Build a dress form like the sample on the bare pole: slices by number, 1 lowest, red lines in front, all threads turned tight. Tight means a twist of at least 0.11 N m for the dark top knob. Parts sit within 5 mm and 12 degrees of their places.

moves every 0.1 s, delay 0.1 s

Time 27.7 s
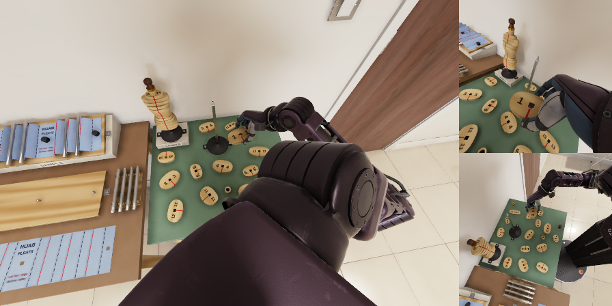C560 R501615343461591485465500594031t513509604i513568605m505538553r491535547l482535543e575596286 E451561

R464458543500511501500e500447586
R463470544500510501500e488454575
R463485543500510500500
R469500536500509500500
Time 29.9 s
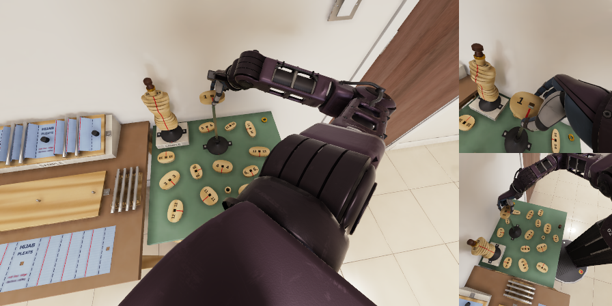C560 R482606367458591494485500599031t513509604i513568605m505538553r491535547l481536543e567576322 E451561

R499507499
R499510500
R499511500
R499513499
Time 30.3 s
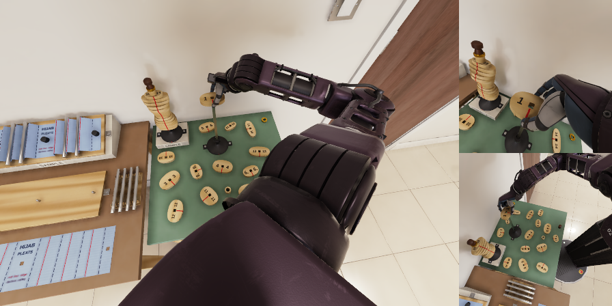C560 R482608367458591494485500599031t513509604i513568605m505538553r491535547l481536543e567577322 E451561

R499514499
R499518499
R499525499
R499537500e497515492
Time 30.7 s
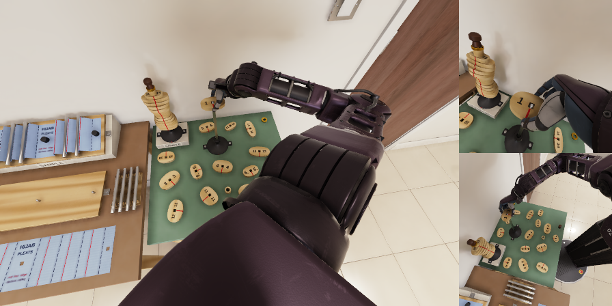C560 R482615367458591494485500599031t513509604i513568606m505538553r491535547l481536543e566581320 E451561

R499547500e495521489
R500555499
R499556499
R499557499
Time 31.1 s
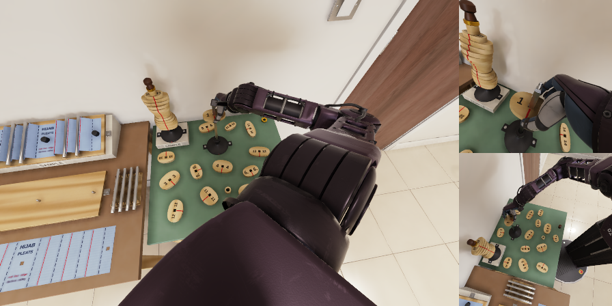C560 R482633367458591494485500599031t513509604i513567606m505538553r491535547l481536543e564591315 E451561

R499556499
R500555499
R500551499
R499540499
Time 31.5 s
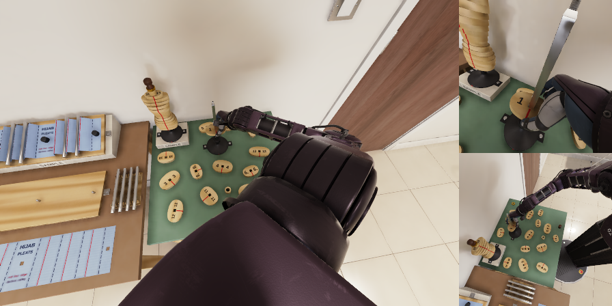C560 R482654367458591494485500599031t513509604i513567606m505538553r491535547l481536543e558601309 E451561

R499526499
R500512500
R500504499
hold
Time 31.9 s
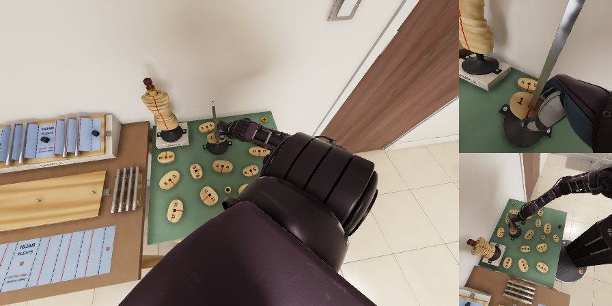C560 R482664367458590494485500599031t513509604i513567606m505538553r491535547l481536543e555604307 E451561

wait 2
Rt501508499i501492499
R499500500t499500500i500499500
Rt500498500i500502500
Rt500496500i500504500
Rt500490500i500511500m500499502r500500501l500500501
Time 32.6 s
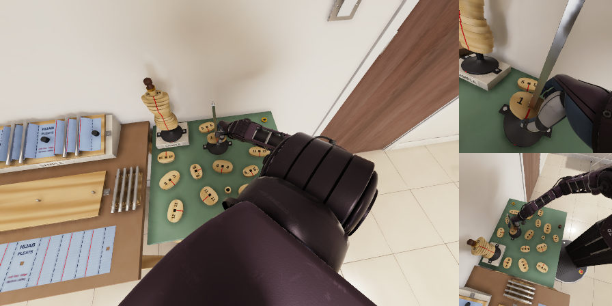C560 R482664367458591494485500599034t513507604i513570606m505538553r491535547l481536543e555604307 E451561

R500498500t500485499i500516499m500499506r500499505l501498504
R504494501t500489500i500512500m500499507r500499504l500499503
R512488502t500495500m500499506l501498504
R527484502499499499500m500500504r501498503l500500502
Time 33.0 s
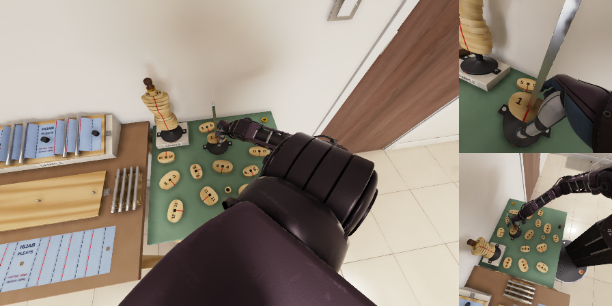C560 R484662367458591494485500599055t513493604i513585605m505536559r491534551l482534546e557602308 E451561

R540482500499498499500i500499500m500500503
R546481489499496499500l500500501e542455502
R546479476499493499500r500501503l501499503e543451496
R541478465499491499500e541451489
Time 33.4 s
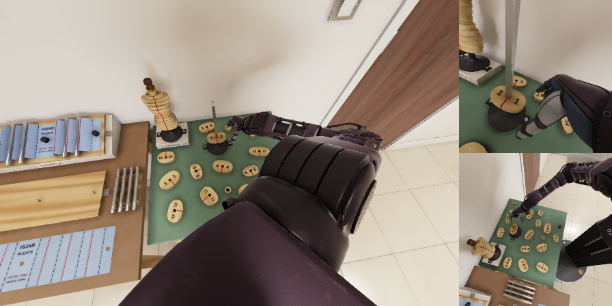C560 R500655364460591491480501598053t513494605i513584605m505536562r492533554l482534548e572587308 E451561

R536479460500489500500
R531483458500489500500
R528487460500489500500
R523493466499490500500e518480476
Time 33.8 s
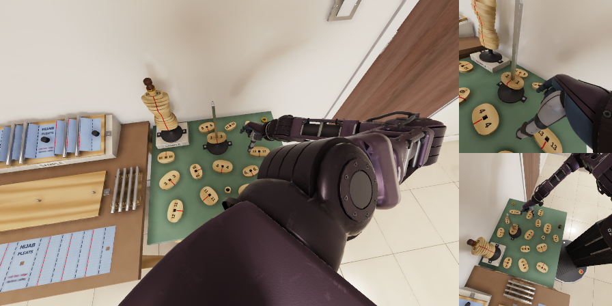C560 R513648349462591485467501594053t513494605i513584605m505536562r492534556l483533550e584572301 E451561

R517497472500491500500e513498468
R514503472500492501500e510510460
R514508468501492501500e506515456
R511520461e501523450
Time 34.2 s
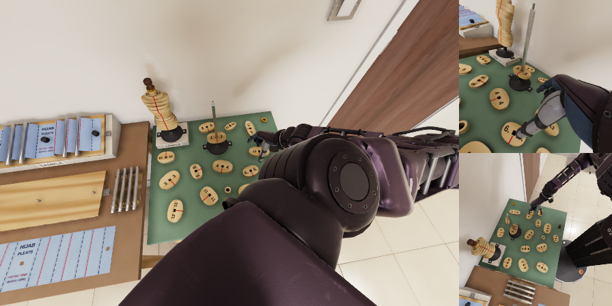C560 R520648337463591481457501590053t513494605i513584605m505536562r492534556l483533550e588574286 E451561

R505530457501499501500e495528449
R497538456500505501500
R491539459500511500500
R486538464500515500500
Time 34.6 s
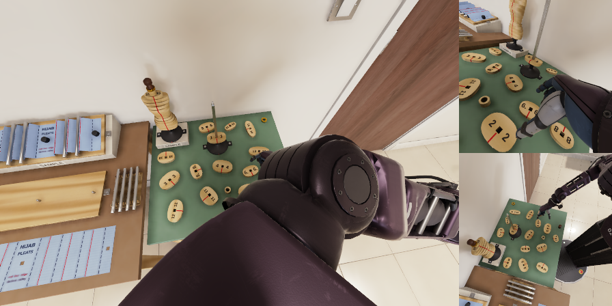C560 R520661322461591484462499592053t513494605i513584605m505536562r492534556l483533550e583587264 E451561

R485534469500516499500
R487526477499513499500
R490518485499509499500
R494510493499505500500
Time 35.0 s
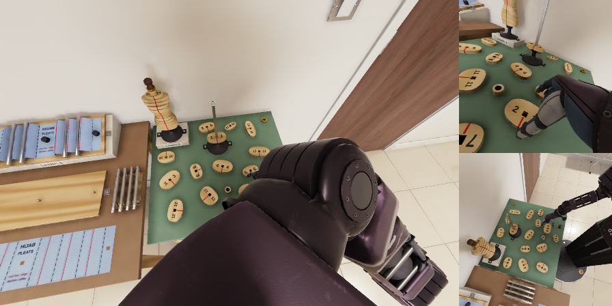C560 R516672313459591491478500598053t513494605i513584605m505536562r492534556l483533550e569599246 E451561

R497503498500502500500
hold
hold
hold
R499500500
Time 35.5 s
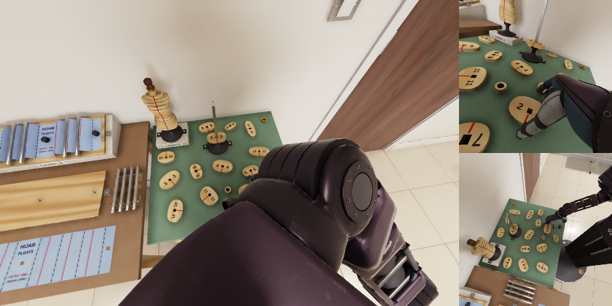C560 R515673312459591491480500598053t513494605i513584605m505536562r492534556l483533550e567600244 E451561

hold
hold
R500500501
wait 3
R499507500t500505500i500494500
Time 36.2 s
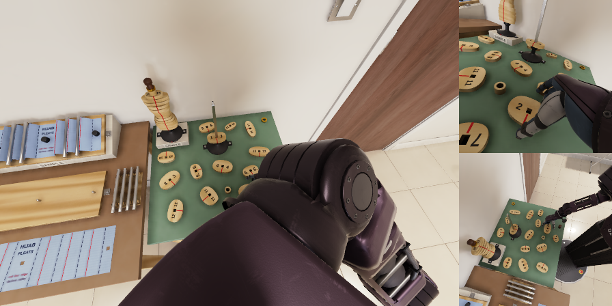C560 R515673312459591491480500598053t513494605i513584605m505536562r492534556l483533550e567599244 E451561

R499514501
R499516501i500495500
R499511500t500502500i500499500
R499506500t500505501i500494501r500500499l500500499
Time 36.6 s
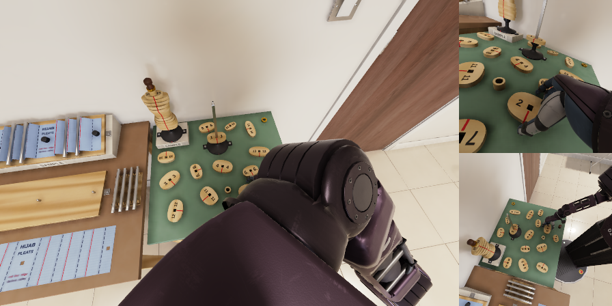C560 R515678313459591491480500598045t513499605i513578605m505536562r492534556l483533550e567601247 E451561

Rt500502500i500499500r499500500
Rt500505500i500494500r500500499
Rt500509500i500491500m500500498r500500498l500500498
Rt500499500i500502500m500501500r500501500l500500501
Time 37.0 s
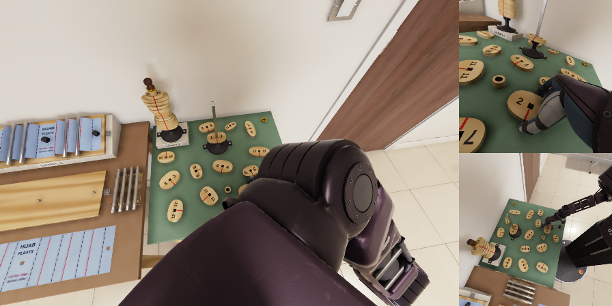C560 R515678313459591491480500598037t513504605i513572606m505536562r492534555l482533549e567601247 E451561

Rt500507500i500501500r500500501l500500501
R499500499t500502500i500496500m500500501r500500501l500500501
Rt500509500i501487499m500500498r500500498l500500498
Rt500512499i501483498
R498496501t500513499m500500497l501500498
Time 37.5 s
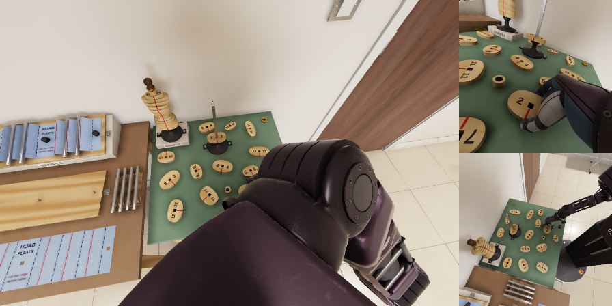C560 R515678313459591491480500598035t513506605i513571606m505537562r492534555l482533550e567601247 E451561

R498488502t501516498i501485498m500500497r500500498l501500498
R496475506500499500500r500500498
R493461513500498500500m500500497r500500498l500500498
R490451520500496500500r500500498l500500498
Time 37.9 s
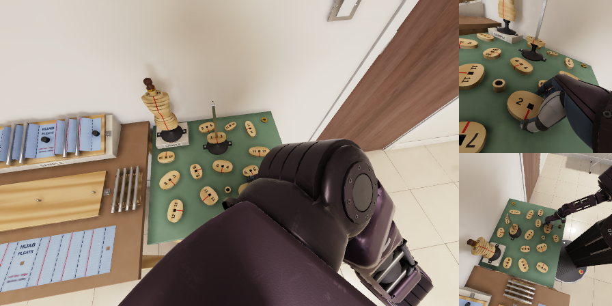C560 R515672314459591491479500598034t513506605i513569605m505537558r492534552l483533547e568600246 E451561

R488447526500495500500
R487448528500494500500m500500498r500500498l500500498
R485448530500495500500
R485449530500495500500
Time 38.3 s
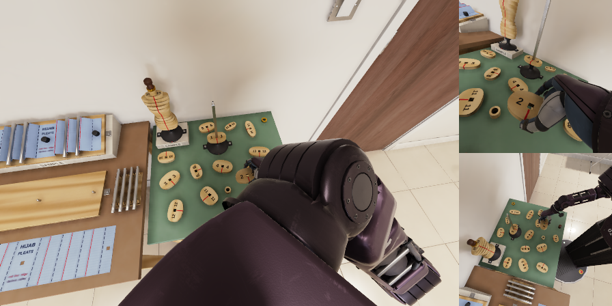C560 R511653323460591488473501596034t513506604i513570605m505537555r492534550l482533545e572599254 E451561

R485449531500495500500m500501498r500501498l500501499
R485450532500495500500
R484450533501496500500
R484450533501497500500
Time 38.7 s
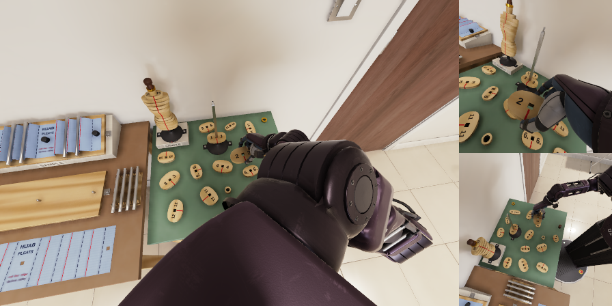C560 R506633335461591485467501594035t513506604i513570605m505538553r492534548l482534543e576598272 E451561

R484451532r499501499l500501499
R483451533e499485558
R482453535500501501500e497480559
R479457537500504501500e497469561
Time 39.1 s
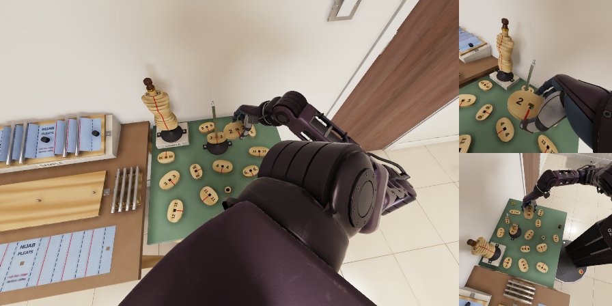C560 R500615348461591485465500594035t513506604i513570605m505538553r491535547l482535542e575592294 E451561

R475464539500506500500e491467560
R470477538500509500500e485471554
R467492533500511500500
R469504524500511500500
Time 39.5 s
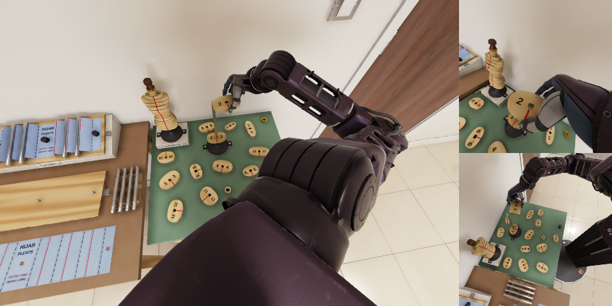C560 R490603362459591488473501596035t513506604i513570605m505538553r491535547l482535542e571581315 E451561

R475510514501509500500
R484510506501506500500
R492506501
hold
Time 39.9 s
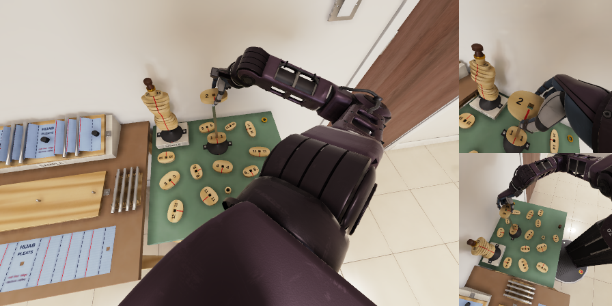C560 R482606368459591493484500599035t513506604i513570605m505538553r491535547l482535542e566580321 E451561

hold
hold
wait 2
R499500498
hold
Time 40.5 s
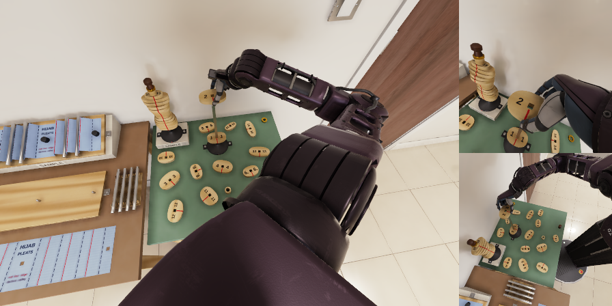C560 R482606368458591493484500599035t513506604i513570605m505538553r491535547l482535542e566580321 E451561

hold
hold
R498503498
R498507498500501500500
R498510498
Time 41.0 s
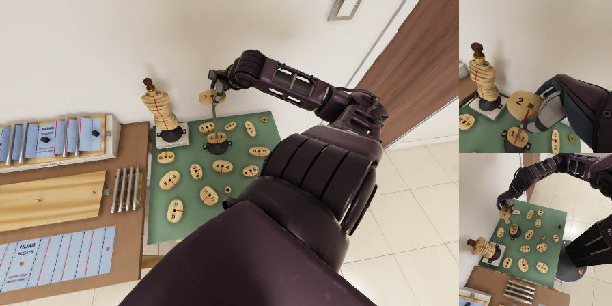C560 R482607367458591493484500599035t513506604i513570605m505538553r491535547l482535542e566581321 E451561

R499511499
R499512499
R499514499
R499517499
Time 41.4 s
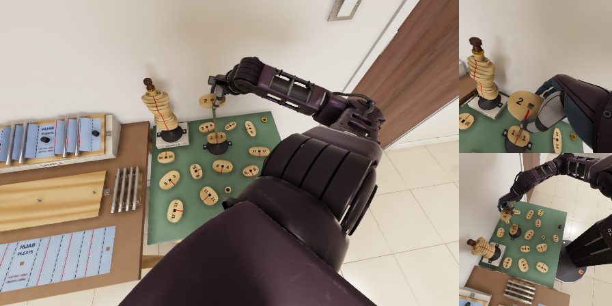C560 R482611367458591493485500599035t513506604i513570605m505538553r491535547l482535542e565583319 E451561

R499522499
R499533499
R499544500
R499552500
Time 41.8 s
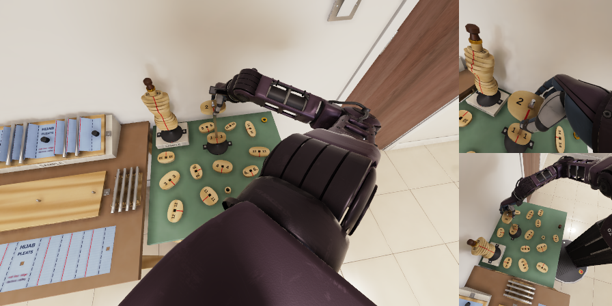C560 R482619367458591493485500599035t513506604i513570605m505538553r491535547l482535542e564587317 E451561

R499555499e492523485
R499555499
R499554499
R499552499
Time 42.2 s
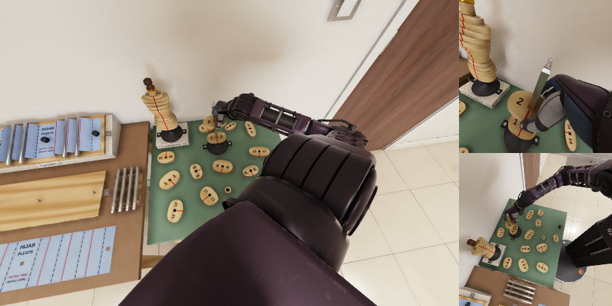C560 R482642368458591493485500599035t513506604i513569605m505538553r491535547l482535542e560598310 E451561

R499549498
R499537499
R499525499
R499512500
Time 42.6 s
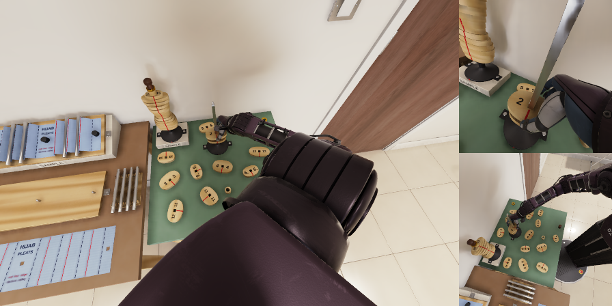C560 R482659367458591493485500599035t513506604i513570605m505538553r491535547l482535542e555604306 E451561

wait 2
Rt502511500i501489500r500501500
R499499499t500504500i500496500
Rt500499500i500501500r500499500
Rt500497500i500503500r500499500
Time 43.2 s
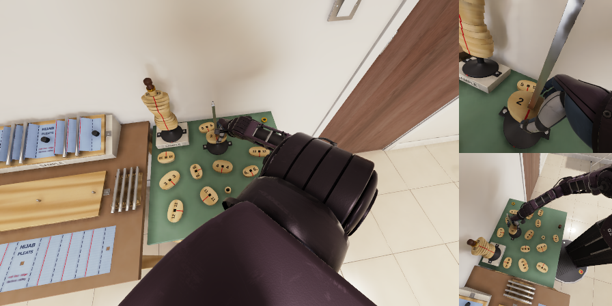C560 R482661367458591493485500599037t513505604i512571605m505538553r491535547l482535542e555605306 E451561

R499500500t500495500i500505500
R500499500t500486499i500515499m500499504r500499503l500499503
R504494501t500489500i500513500m500500505
R510487501t500493500i500508500m500500505r500499506l501498505
R520481498500501500500m500500505l500499502
